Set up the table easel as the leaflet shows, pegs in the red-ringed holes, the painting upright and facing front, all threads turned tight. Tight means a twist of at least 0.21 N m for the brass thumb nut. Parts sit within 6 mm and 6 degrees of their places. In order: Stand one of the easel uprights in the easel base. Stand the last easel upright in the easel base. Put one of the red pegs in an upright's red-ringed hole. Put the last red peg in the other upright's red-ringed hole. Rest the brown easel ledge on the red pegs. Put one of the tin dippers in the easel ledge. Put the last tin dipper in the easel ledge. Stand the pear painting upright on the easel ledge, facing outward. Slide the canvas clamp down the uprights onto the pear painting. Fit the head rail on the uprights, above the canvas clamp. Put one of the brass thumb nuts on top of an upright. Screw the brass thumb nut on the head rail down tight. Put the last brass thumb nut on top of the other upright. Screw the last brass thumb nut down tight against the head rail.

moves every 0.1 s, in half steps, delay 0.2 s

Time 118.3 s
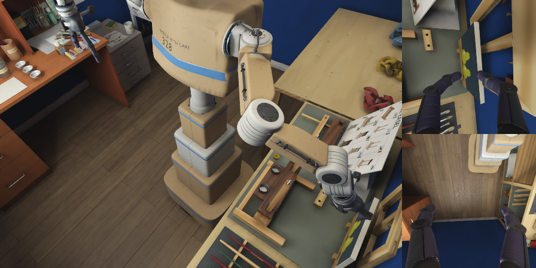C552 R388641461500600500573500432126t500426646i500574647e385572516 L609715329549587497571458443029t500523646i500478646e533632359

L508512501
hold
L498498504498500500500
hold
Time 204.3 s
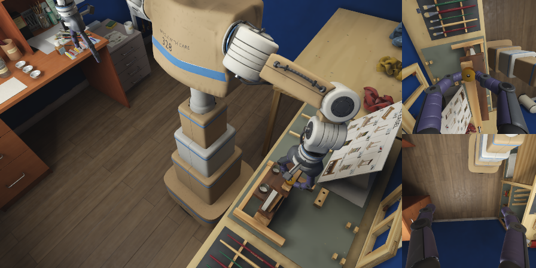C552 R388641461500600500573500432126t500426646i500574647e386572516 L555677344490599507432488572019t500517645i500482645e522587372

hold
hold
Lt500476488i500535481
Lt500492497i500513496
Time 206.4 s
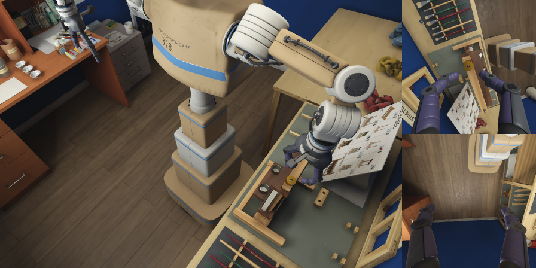C552 R388641461500600500573500432126t500426646i500574647e386572516 L556665343490599507441488580039t500528646i500472647e526580376

L576522533502464502500t500501501i500498501e554504493
L583528542504460500500t500503501e558508494
L585530548504460498500i500496501
L584532552506462497500
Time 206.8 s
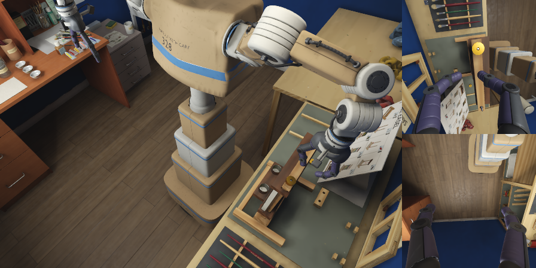C552 R388641461500600500573500432126t500426646i500574647e386572516 L572670349487599506422486561034t500526646i500476647e538581375

L584536556506462495500
L584538558506462495500
L584540560506462495500
L578546559506462495500
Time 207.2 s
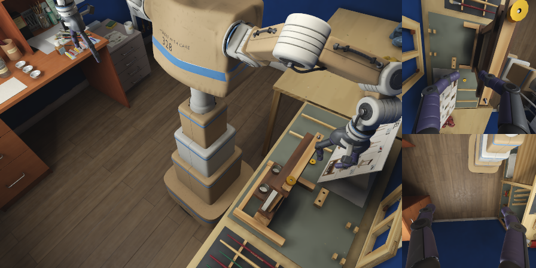C552 R388641461500600500573500432126t500426646i500574647e386572516 L589678360487599506408486537035t500527646i500474647e551586373

L570550557506462495500
L558554557506462495500
L550560557506460495500e557534508
L540566556506462497500
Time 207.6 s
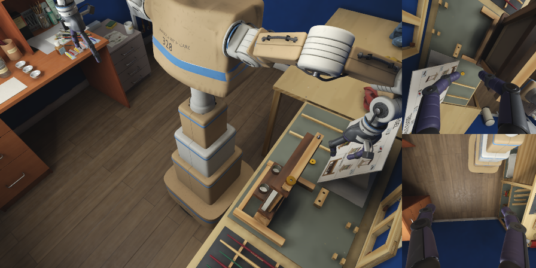C552 R388641461500600500573500432126t500426646i500574647e386572516 L603687370487599507402486514036t500527646i500474647e561591374

L532570557508462497500
L524576558508462495500
L516580557508462495500
L510584557508462497500
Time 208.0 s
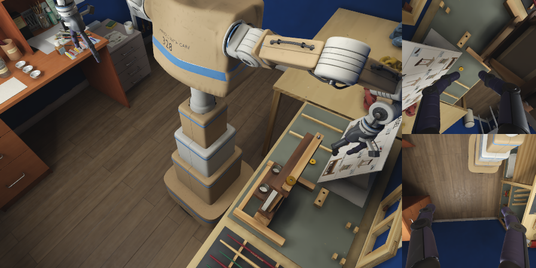C552 R388641461500600500573500432126t500426646i500574647e386572516 L611704382487599509402488482036t500527646i500474647e575602376

L508586556508462497500
L506586556506464495500
L504590558506462495500
L504588556508462497500
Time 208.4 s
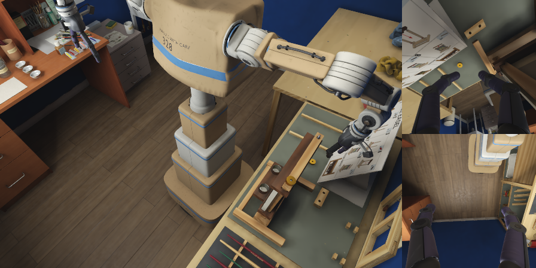C552 R388641461500600500573500432126t500426646i500574647e386572516 L613720392486598510409491459036t500527646i500474647e582611377

L505588554508462497500
L506586556508462497500
L503584554506464495500
L503580548506470495500
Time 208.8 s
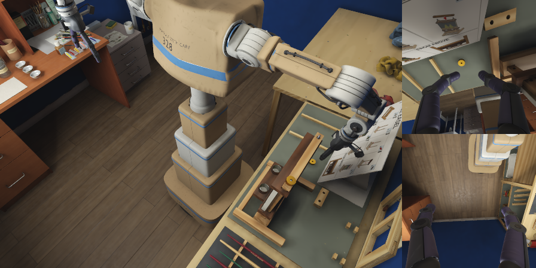C552 R388641461500600500573500432126t500426646i500574647e386572516 L614739403484598512424496435036t500527646i500474647e590626383

L502568536504478498500
L498552524502486498500
L497534514
L497516506
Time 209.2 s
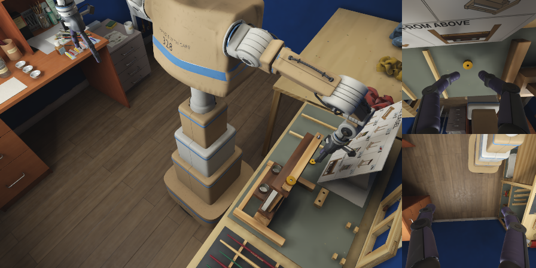C552 R388641461500600500573500432126t500426646i500574647e386572516 L614755412483598513438499421036t500527646i500474647e594641390

L498504502500500500500
hold
hold
hold
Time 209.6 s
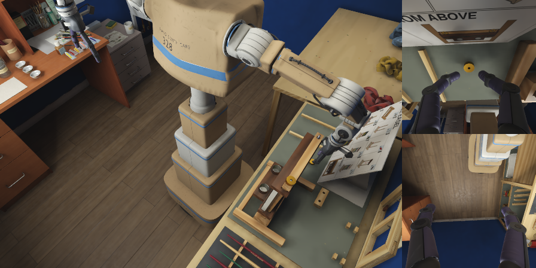C552 R388642461500600500573500432126t500426646i500574647e386572515 L614759413484598512439500420036t500527646i500474647e594645393

hold
hold
L500498502
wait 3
L498506502500510500500
L494514503500520500500
L492522505500530500500
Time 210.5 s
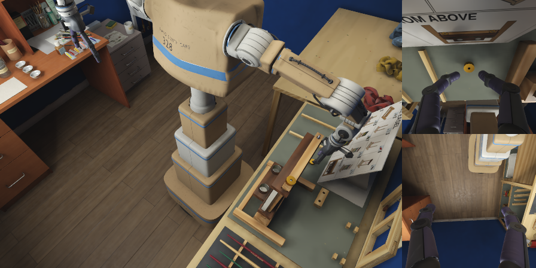C552 R388641461500600500573500432126t500426646i500574647e386572515 L614760413484598513438500422036t500527646i500474647e594645393

L493524507500532500500
L494526505500526500500
L494526505500516500500
L495526507500508500500e501518514
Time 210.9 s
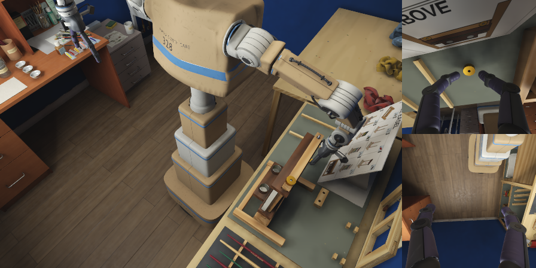C552 R388642461500600500573500432126t500426646i500574647e386572515 L612765413486598516423500436036t500527646i500474647e593648393

L497522506t500494500i500505500e504514516
L499514506t500490500
Lt500493500i500505500
L498500502498500500500t500498500i500505500
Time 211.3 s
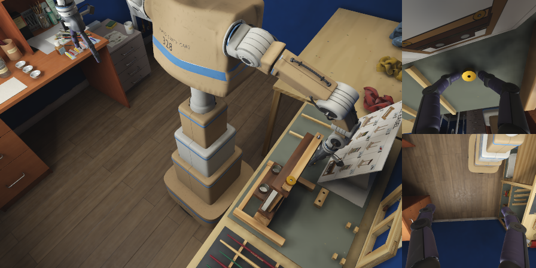C552 R388642461500600500573500432126t500426646i500574647e386572515 L612770414487598517421500439028t500522646i500477647e594652395

Lt500503500i500505500
Li500506500
Lt500498499i500503499
Lt500492498i500508497
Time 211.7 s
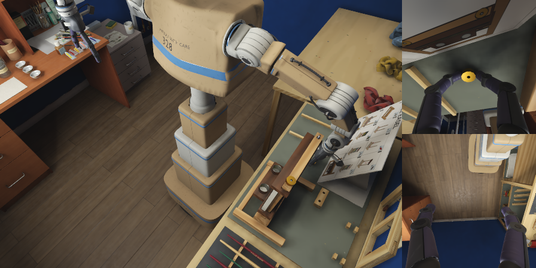C552 R388641461500600500573500432126t500426646i500574647e386572515 L612770415487598517421500439025t500522646i500480647e594652395

Lt500488497i500514495
L498494500t500488496i500516494
L500476500
L502450496t500492497i500514495
L499420488502494500500t500495499i500509498
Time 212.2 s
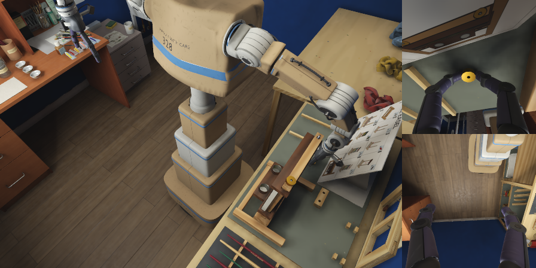C552 R388642461500600500573500432126t500426646i500574647e386572515 L612770414487598516421500439021t500518646i500481646e594652395

L496400482504488500500t500496499i500508498
L492390477504482500500t500494498i500510497
L489386475504480502500t500493497i500511496
L490386477504480502500t500491497i500513495
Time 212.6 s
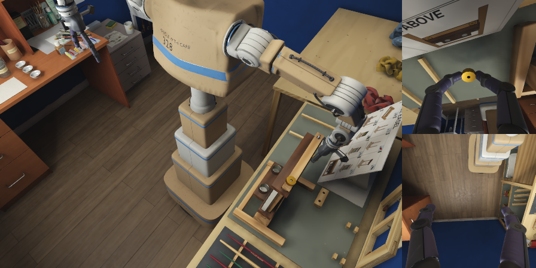C552 R388641461500600500573500432126t500426646i500574647e386572515 L611756412487598517423501436022t500519646i500481646e593639388

L490386477506480501500t500491497i500515495
L487388475504480504500t500490496i500516494
L487384475504480504500
L488386477506480501500
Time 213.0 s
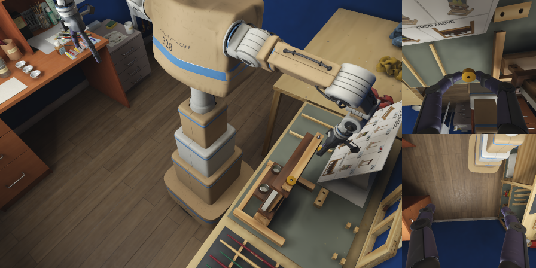C552 R388642461500600500573500432126t500426646i500574647e386572516 L609730405485597518434504425021t500519646i500481646e585617379

L489386475506480501500
L487386475506480501500e460428498
L485388475506480501500
L480388476506480499500
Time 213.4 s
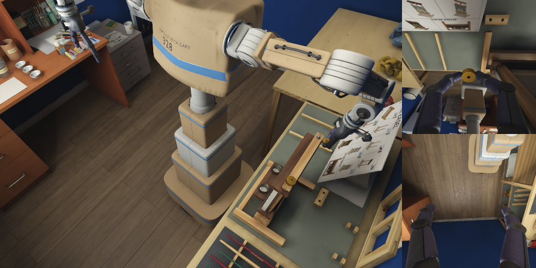C552 R388642461500600500573500432126t500426646i500574647e386572516 L606707400482597519446506416021t500519645i500481646e575602376

L474390476508480495500
L465390473509478493500
L457396472508474495500
L448408467502472502500
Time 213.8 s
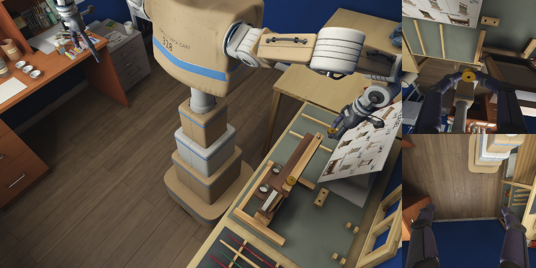C552 R388641461500600500573500432126t500426646i500574647e386572516 L602684394482596521458511410021t500518645i500481646e562588376

L442420462497470508500
L444448463493470513500
L449474469489472515500
L466502481491482511500e504498504
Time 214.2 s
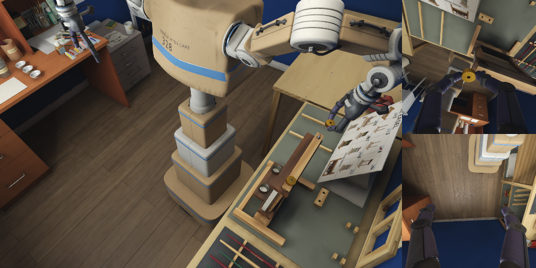C552 R388642461500600500573500432126t500426646i500574647e386572516 L591667386477596517477512403021t500518645i500481646e554575383

L485516493
L496516502t500491497i500513495
Lt500495499i500508498
Lt500496499i500507498
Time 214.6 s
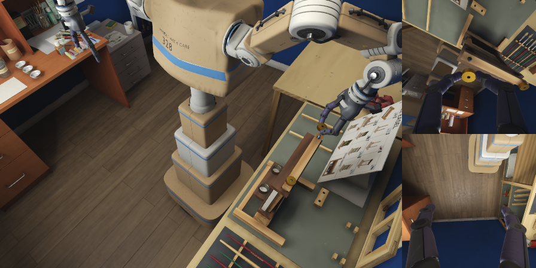C552 R388641461500600500573500432126t500426646i500574647e386572515 L585667382470595510487506401021t500518645i500481646e555575383

hold
Li500507498
hold
L500498502
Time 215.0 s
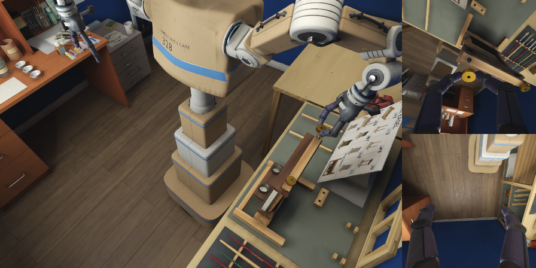C552 R388641461500600500573500432126t500426646i500574647e386572516 L584668382470595510487506401022t500519646i500481646e555576383

hold
L500498504
L504506504500500502500
L506514501
L508518501500500502500
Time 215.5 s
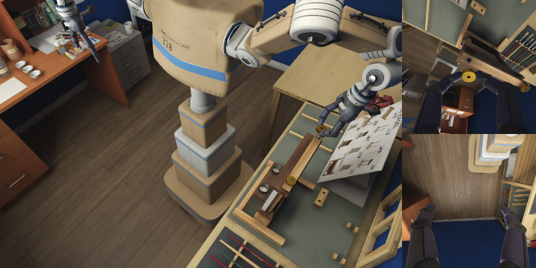C552 R388641461500600500573500432126t500426646i500574647e386572516 L585668382470595510487506401022t500519646i500481646e556576383

L508518501
L506516501
L502512504500500500500
L500510504
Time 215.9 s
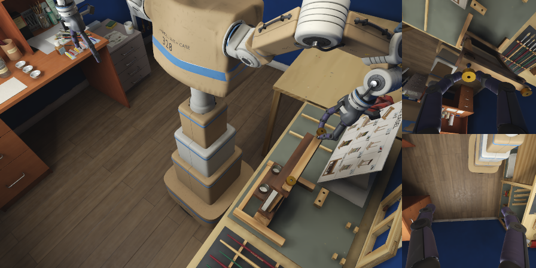C552 R388641461500600500573500432126t500426646i500574647e386572516 L586673382469594510487507401022t500519646i500481646e559579382

L499508506
hold
L500500504
hold
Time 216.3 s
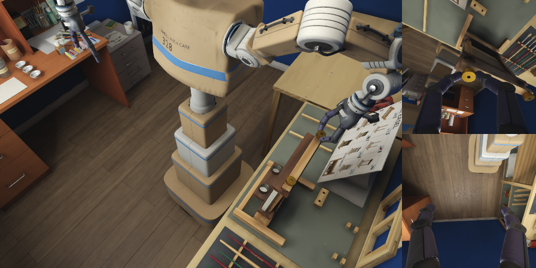C552 R388641461500600500573500432126t500426646i500574647e386572516 L586675382469594511487507401022t500519646i500481646e560580381

hold
hold
L498500504500500502500
L498506504500500504500
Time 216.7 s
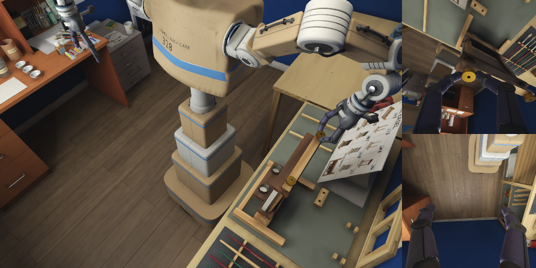C552 R388641461500600500573500432126t500426646i500574647e386572516 L586676382469594511487507401022t500519646i500481646e560580381

hold
hold
Lt500494498i500508497
Lt500493498i500510497
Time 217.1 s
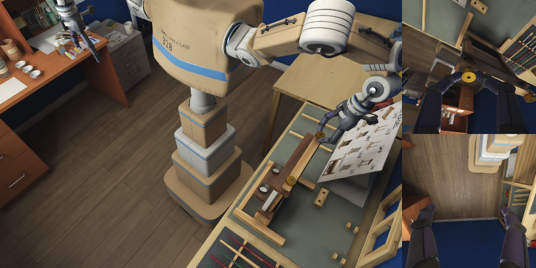C552 R388641461500600500573500432126t500426646i500574647e386572516 L586677382467594511487507401021t500519646i500481646e561581381

Lt500492497i500512496
Lt500493498i500510497
Lt500492497i500512496
Lt500495498i500507498
Lt500493498i500510497
L498498504497500492500t500495499i500508498
L496498504496500482500t500494498
L496496502495500474500i500509497
L494496503495502472500t500492497i500511496
L496498504496502476500t500494498i500509497
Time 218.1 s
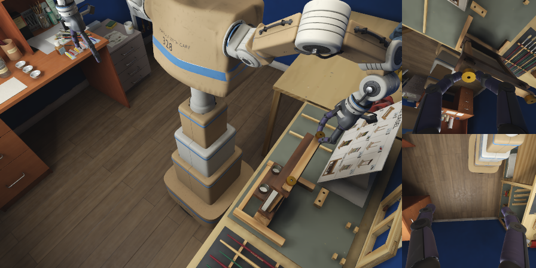C552 R388641461500600500573500432126t500426646i500574647e386572516 L586677382474596509487506401022t500519646i500481646e553580378

L498498504496508482500i500508498
L500498504493542493500t500495498i500507498
L500498502490580503500
L498498504489602507500
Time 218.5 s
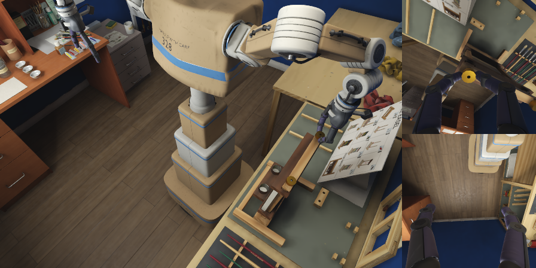C552 R388642461500600500573500432126t500426646i500574647e386572516 L586677382490599507483505402022t500519646i500481646e543581375

L498498504489604507500t500494498i500509497
L498498504491604507500t500491497i500512496e495508494
L498498504491604507500t500490497i500514496
L498498504489604507500t500489496i500516495
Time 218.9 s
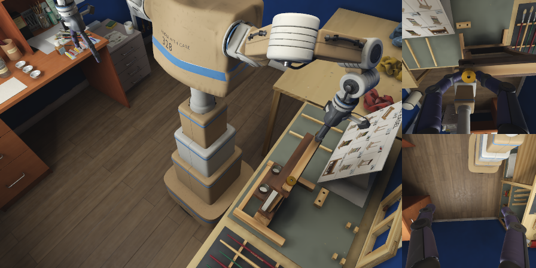C552 R388641461500600500573500432126t500426646i500574647e386572516 L586677382490599507423497436022t500519646i500481646e543583373

L498498504489604507500t500488496i500518494
L499498506489606509500
L499498506491606509500t500489496i500515494
L500498504491606507500t500491497i500513496
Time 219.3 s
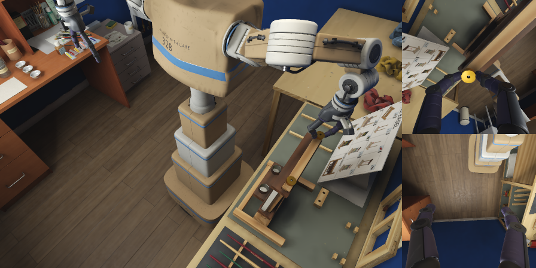C552 R388641461500600500573500432126t500426646i500574647e386572516 L585677382491599507401490505021t500518645i500481646e542585372

L500498504491600507500i500512496
L500498504492562505500t500492497i500511496
L500498504496526502500
Lt500495499i500507498
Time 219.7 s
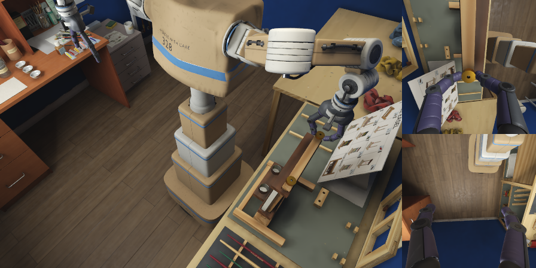C552 R388641461500600500573500432126t500426646i500574647e386572516 L585677382490599507428488568021t500518646i500481646e542588370

Lt500497499i500505499
Lt500498499i500504499
L500498504500498500500t500499500i500502500
Lt500501500i500499500
L500498504500492500500t500503500i500497500
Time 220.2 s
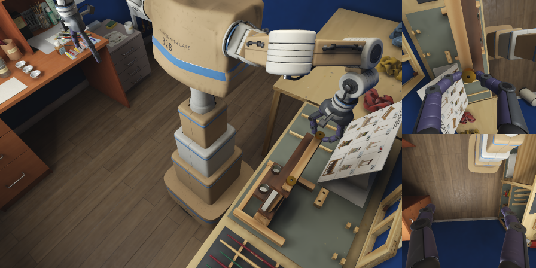C552 R388641461500600500573500432126t500426646i500574647e386572516 L585677382490599507432488572023t500519646i500480647e542588370

L500498502502478498500t500505500i500495500e498492504
L500498502506442495500t500507500i500494500
L500496504509404493500t500505500i500496500
L500496504511384491500
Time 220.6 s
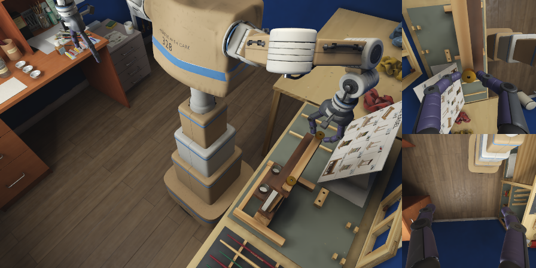C552 R388641461500600500573500432126t500426646i500574647e386572516 L585677382490599507424488564030t500523646i500477647e542587371

L502498504511382491500
L500498504511380491500
L500498504511378493500e503484512
L500496502511378493500
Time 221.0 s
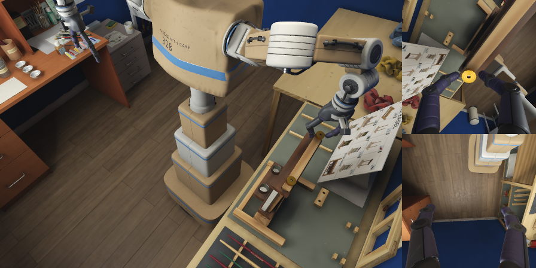C552 R388641461500600500573500432126t500426646i500574647e386572516 L586677382490599507403492478036t500527646i500474647e543585372

L500496504511378491500
L500496504511380491500
L498496502511380491500
L500498502513380491500
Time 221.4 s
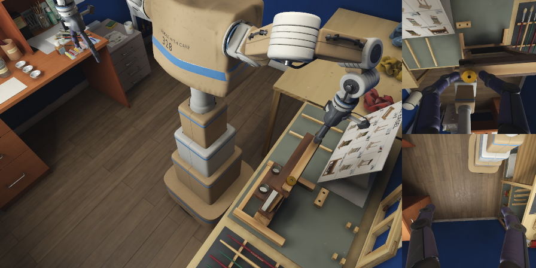C552 R388641461500600500573500432126t500426646i500574647e386572516 L586677382490599507444500417036t500527646i500474647e543582374

L500498504513378491500e501486514
L500498504511382493500
L500496504511380493500
L500496504511380491500
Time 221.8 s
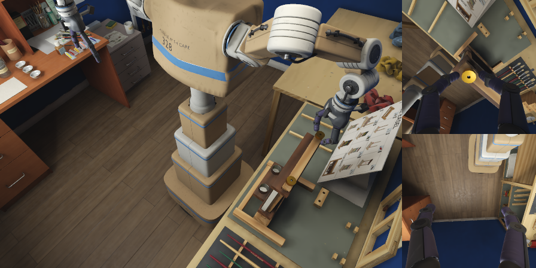C552 R388642461500600500573500432126t500426646i500574647e386572516 L586677382490599507527510404036t500527646i500474647e543580376

L498496502511382491500
L498496502511380491500
L500498502513378493500
L500498504513376493500e505486514
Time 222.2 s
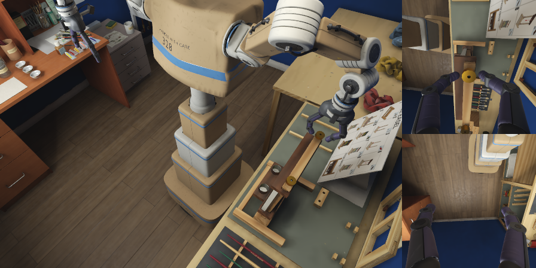C552 R388641461500600500573500432126t500426646i500574647e386572516 L585677382490599507589512457036t500527646i500474647e544577378

L500498504511378491500
L500496504511382491500
L500496502511382491500
L500496502511380493500
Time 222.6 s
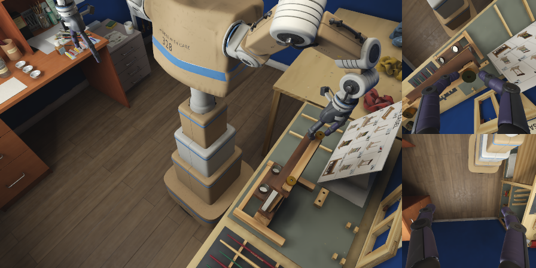C552 R388641461500600500573500432126t500426646i500574647e386572516 L586677382490599507591506541036t500527646i500474647e545575381

L500498502511386493500
L500498504508426495500
L500496504502470498500
hold
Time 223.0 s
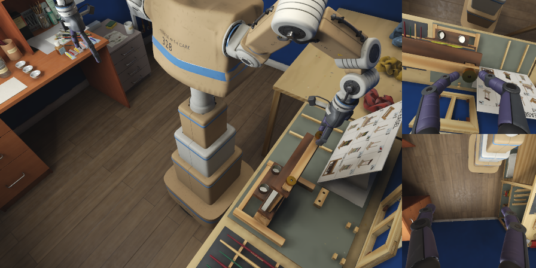C552 R388641461500600500573500432126t500426646i500574647e386572516 L586677382490599507531496595036t500527646i500474647e546573383

hold
L500496504502490498500t500495500i500505500
L500494504504480498500e499494506
L500494504504482498500i500505500
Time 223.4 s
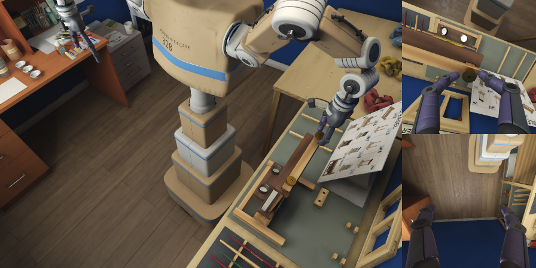C552 R388641461500600500573500432126t500426646i500574647e386572516 L586677382490599507526496597035t500526646i500474647e546573384

L500496504500490500500i500502500
L500498504500498500500t500496499i500506498
L500498502498508500500t500497500i500503500
L500498502496548502500t500496499i500507498
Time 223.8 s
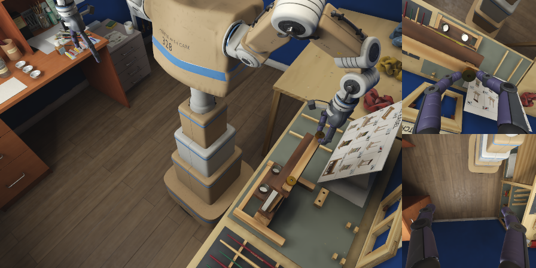C552 R388641461500600500573500432126t500426646i500574647e386572516 L586676382490599507517494598026t500521646i500479647e547572385

L498496504491592507500t500492497i500513495
L498496504489614509500t500488495i500519492
L500498504489620509500i500518493
L500496504489624509500t500488496i500518493
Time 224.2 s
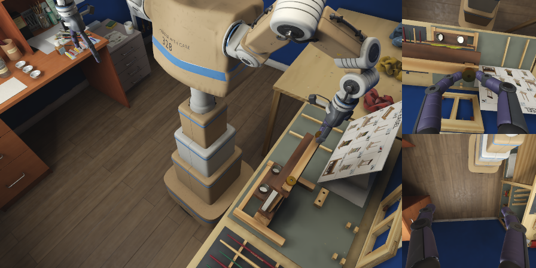C552 R388642461500600500573500432126t500426646i500574647e386572516 L585676382490599507556499583022t500520645i500481646e546573383

L500496504489620509500
L501496506487622509500e495508492
L501496506487622509500
L499496506489620509500
